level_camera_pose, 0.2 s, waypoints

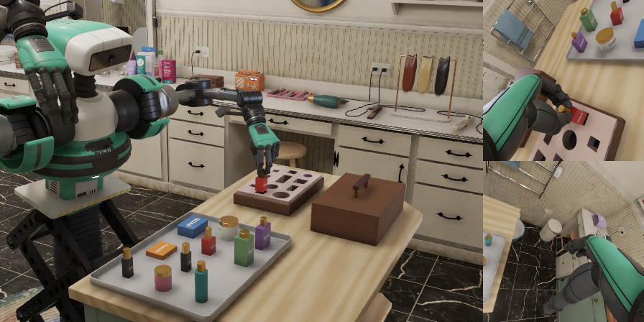R -332 262 1033, 0 100 0, 63 0 -77, 96, tips 15 -12 123, 21 106 124, 4 106 125, -13 107 122, -28 104 102. L 65 577 1603, 6 100 -4, -37 6 93, 4, tips 15 -38 123, 24 -56 124, 6 -59 125, -10 -43 56, -22 -42 51. Base. Camera 691, 0 32 95, 100 -1 0
R417565508500600500563500423096t500500500i500500500m500500500r500500500l500500500 L516644651506600496463506593004t500500500i500500500m500500500r500500500l500500500 B500500500

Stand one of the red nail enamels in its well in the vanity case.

R417565508500600500564500423096 L516647651506600496463506593000t499486494i498506498m500513494r500501500l501501500
